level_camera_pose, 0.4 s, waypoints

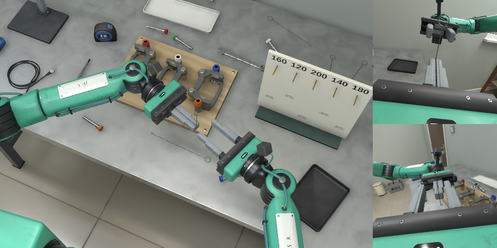R 33 1040 516, -72 0 70, 70 0 72, 37. L -6 1088 557, 72 0 -69, -69 -2 -72, 0. Camera 2126, -2 89 46, 100 2 0
R508760379428500570570500572037 L499772389572500431431498428000

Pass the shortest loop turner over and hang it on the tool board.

R502762386428500570570501572008 L499772389572500431431498428003
